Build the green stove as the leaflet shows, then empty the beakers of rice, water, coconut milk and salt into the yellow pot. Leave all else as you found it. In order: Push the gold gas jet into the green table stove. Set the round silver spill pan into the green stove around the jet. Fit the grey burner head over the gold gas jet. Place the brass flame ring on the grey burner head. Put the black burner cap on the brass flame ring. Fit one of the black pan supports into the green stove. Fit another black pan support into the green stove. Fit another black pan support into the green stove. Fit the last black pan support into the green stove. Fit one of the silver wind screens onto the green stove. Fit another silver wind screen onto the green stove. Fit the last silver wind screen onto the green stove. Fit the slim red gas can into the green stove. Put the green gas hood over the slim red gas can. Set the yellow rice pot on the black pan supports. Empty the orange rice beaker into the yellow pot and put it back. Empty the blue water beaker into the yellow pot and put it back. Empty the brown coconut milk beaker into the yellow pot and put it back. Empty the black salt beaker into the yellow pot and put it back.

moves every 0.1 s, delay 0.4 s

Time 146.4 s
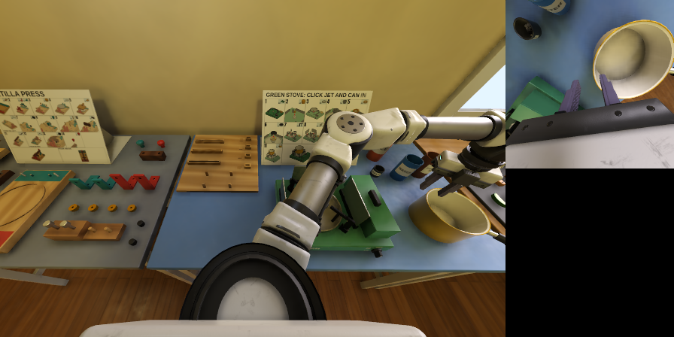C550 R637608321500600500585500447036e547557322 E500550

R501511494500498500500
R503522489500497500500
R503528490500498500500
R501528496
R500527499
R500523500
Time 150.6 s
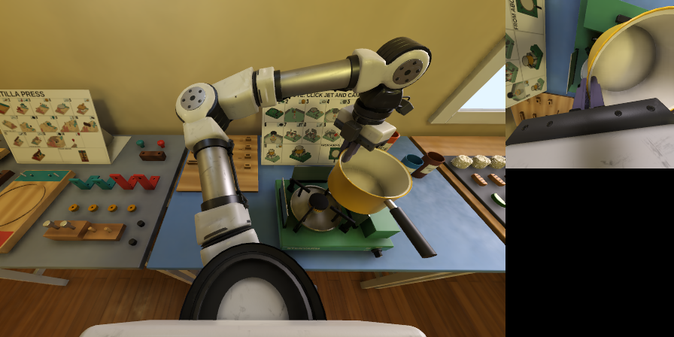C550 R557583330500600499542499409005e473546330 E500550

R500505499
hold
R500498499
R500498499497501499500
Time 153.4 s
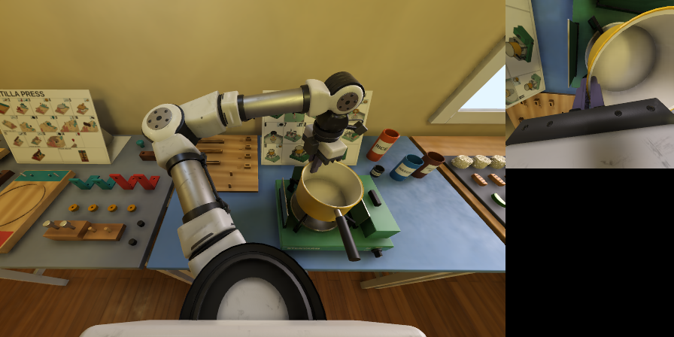C550 R543596332500600498534498406005e454554324 E500550

R500500500499500500539
hold
hold
hold
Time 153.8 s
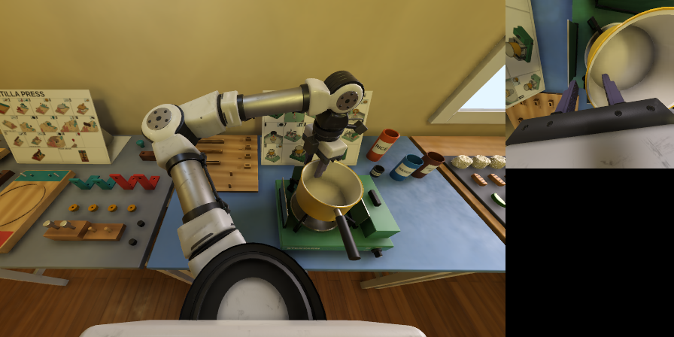C550 R543595332501600497534497406045e454554324 E500550

hold
hold
hold
R500482500
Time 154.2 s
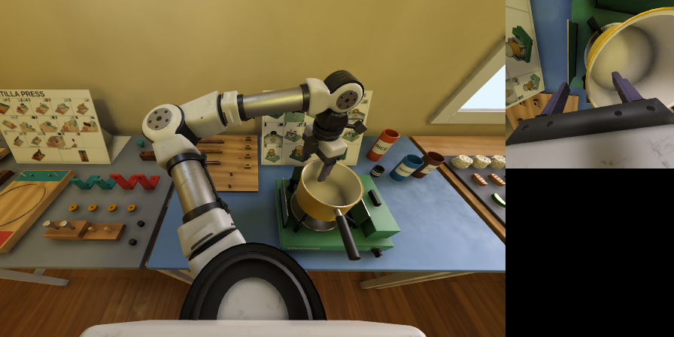C550 R543595332501600496534496406084e454555324 E500550

R499465501e502475494
R500458501e502463489
R500462500e503468490
R500476500
hold
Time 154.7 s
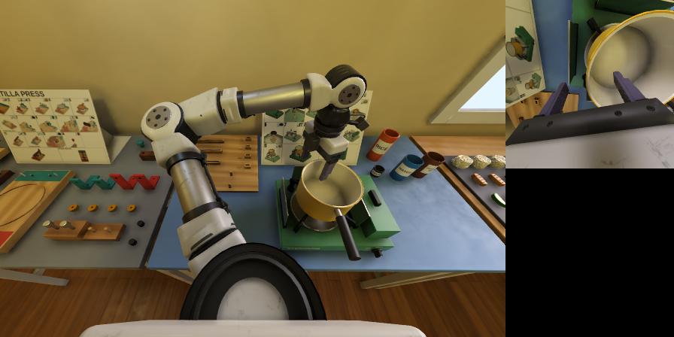C550 R543593332501600496534496406084e455553324 E500550

hold
hold
hold
hold
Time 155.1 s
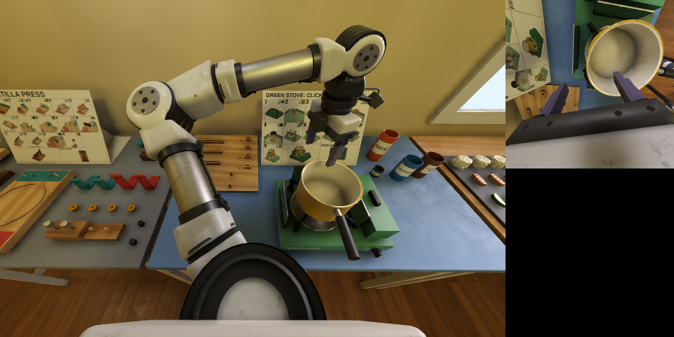C550 R543578332501600496534496406084e456542321 E500550

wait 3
R500500501 B499499500
B498497500
R500500500 B497494500
B496491500
B495488500
B494484500
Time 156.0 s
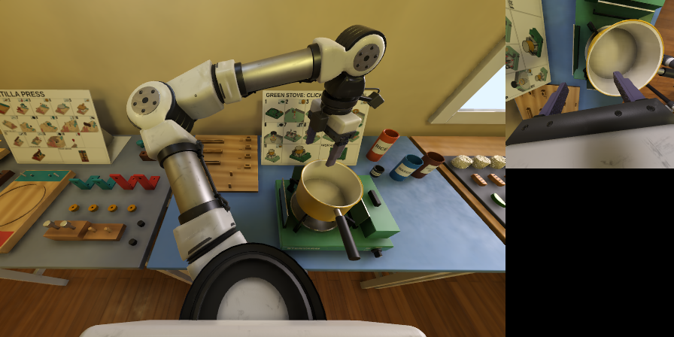C550 R543578332501600496534496406084e456542321 E500550

B493481500
B491478500
B490476500
B488473500
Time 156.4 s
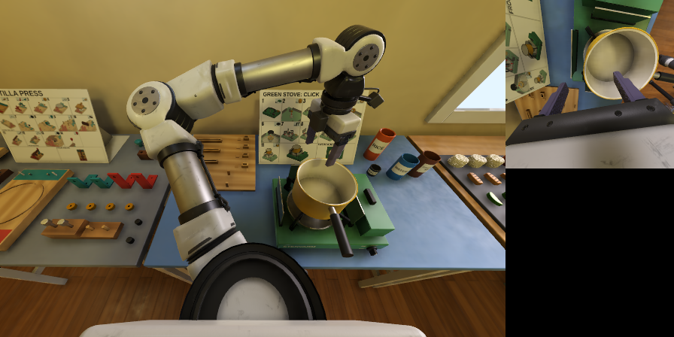C550 R543578332501600496534496406084e456542321 E500550

B488470500
B487468500
B486466500
B484463500
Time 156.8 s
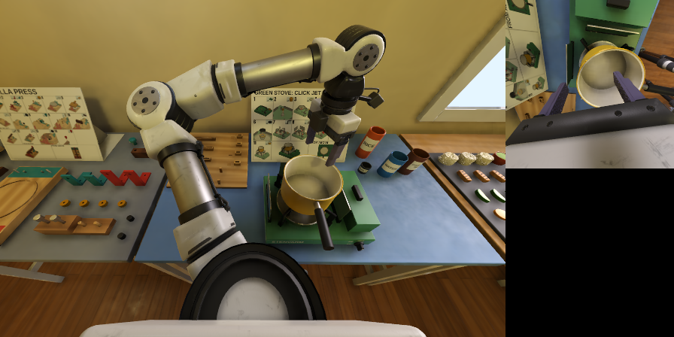C550 R543578332501600496534496406084e456542321 E500550

B484461501
B483460501
B483458500
B482457500
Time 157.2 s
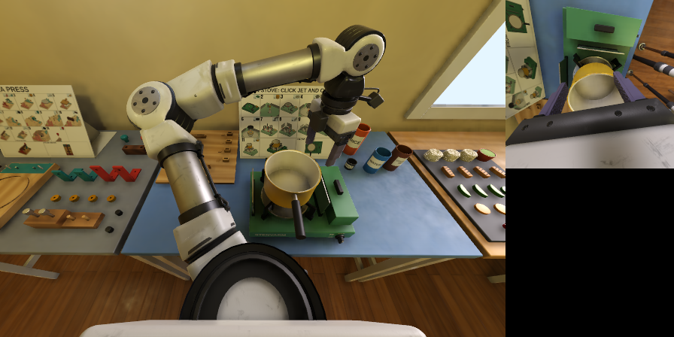C550 R543578332501600496534496406084e456542321 E500550

B482456500
B481455500
B481454500
B481453500
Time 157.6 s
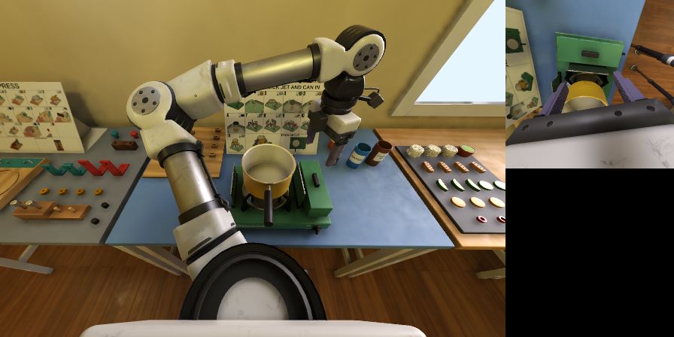C550 R543578332501600496534496406084e456542321 E500550

B481453500
B481453500
B481454500
B481454500
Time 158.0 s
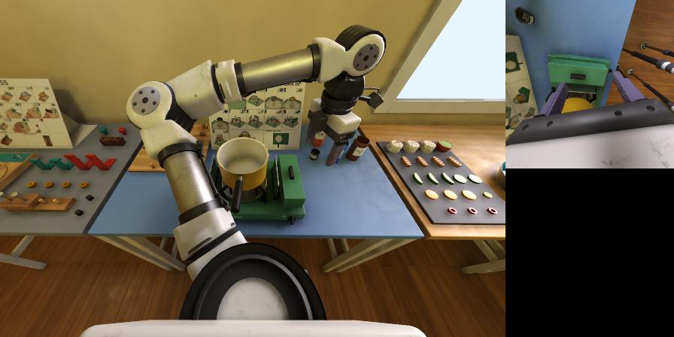C550 R543578332501600496534496406084e456542321 E500550

B481455500
B481456500
B482457500
B483458501
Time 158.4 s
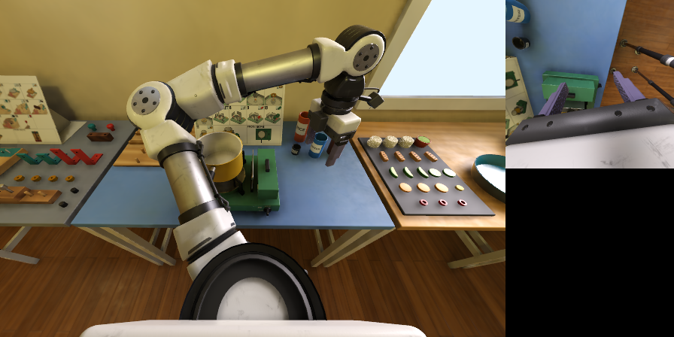C550 R543578332501600496534496406084e456542321 E500550

B484459501
B484461500
B484463500
B485465500
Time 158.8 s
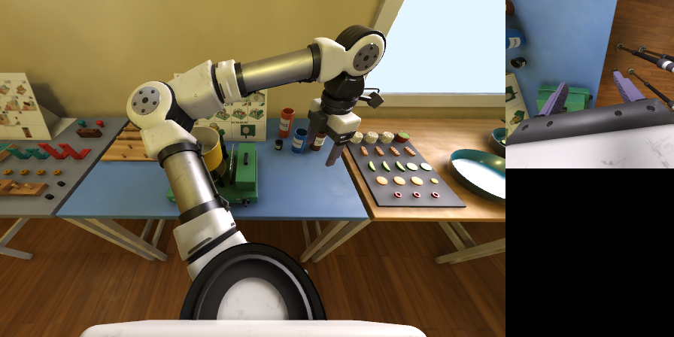C550 R543578332501600496534496406084e456542321 E500550

B487468500
B488470500
B489473500
B489475500
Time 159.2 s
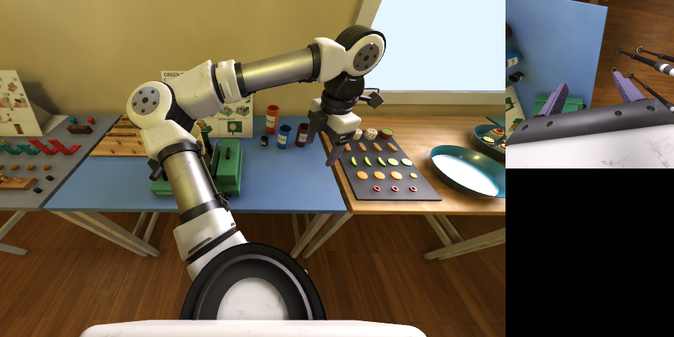C550 R543578332501600496534496406084e456542321 E500550

B491478500
B492481500
B493484500
B494487500
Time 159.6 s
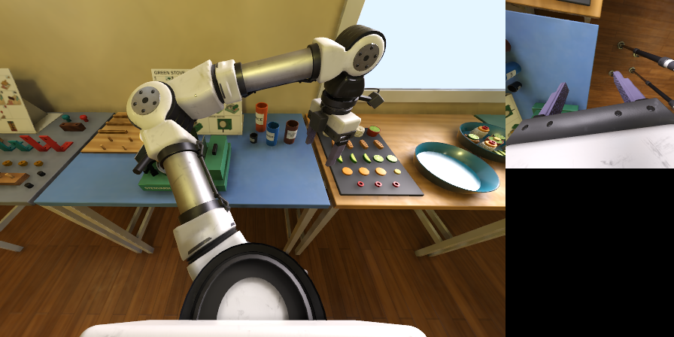C550 R543578332501600496534496406084e456542321 E500550

B496490500
B498493500
hold
hold
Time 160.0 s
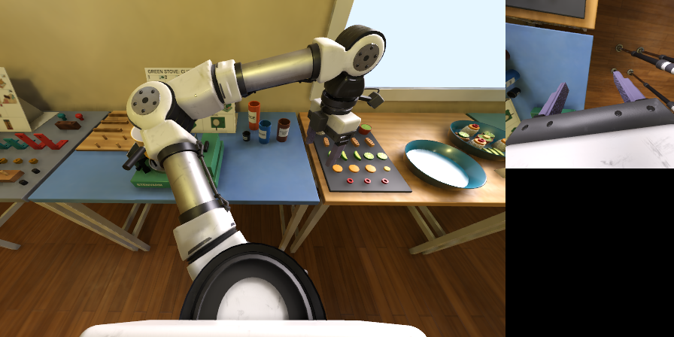C550 R543578332501600496534496406084e456542321 E500550

hold
R493504515501495497500
R486508532503490494500
R479512547505486491500
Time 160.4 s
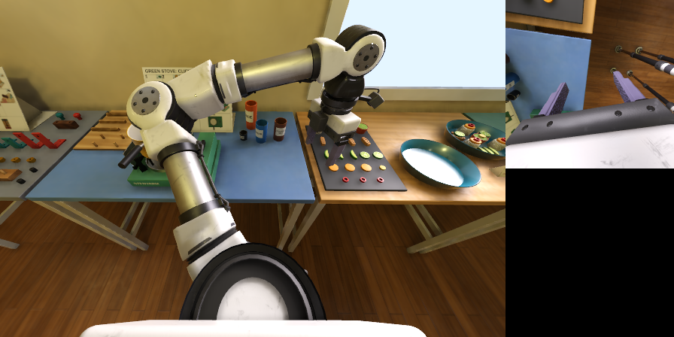C550 R543578332501600496534496406084e456542321 E500550

R476514555506484490500
R474515559507483490500
R473515560508482490500
R472514560509482491500
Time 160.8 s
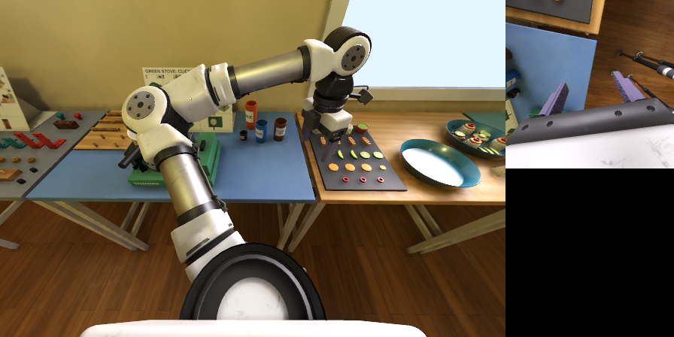C550 R540580338505600498540496409084e452544320 E500550

R472514561509482491500
R473514561510482492500
R472514561511482493500
R471513561511482493500
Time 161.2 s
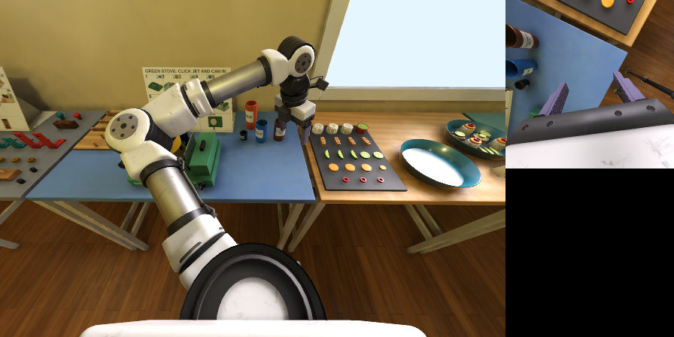C550 R530586362519598510561497421084e442553315 E500550

R471513561512482493500
R471514561512482495500e501518503
R471514561512483496500
R471513561512483496500
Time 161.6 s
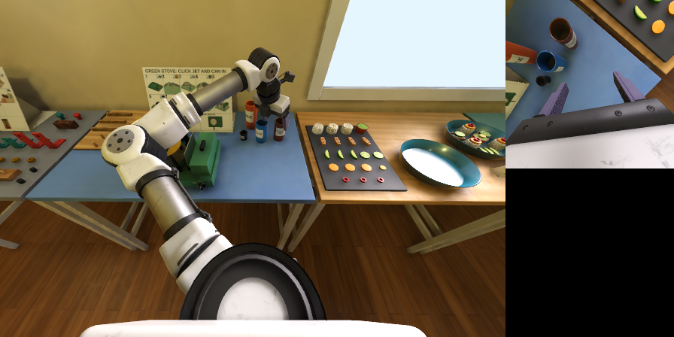C550 R518592387525593529579498439084e437560313 E500550

R472512558513483496500
R477510547511486498500
R483507535508490499500
R491503520505494499500
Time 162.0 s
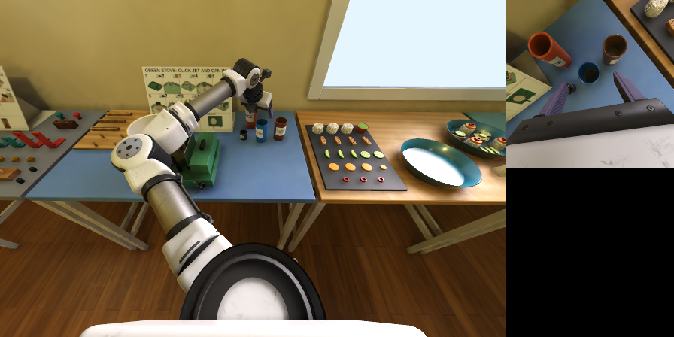C550 R505597413522584549592499461084e438566315 E500550

hold
hold
hold
hold
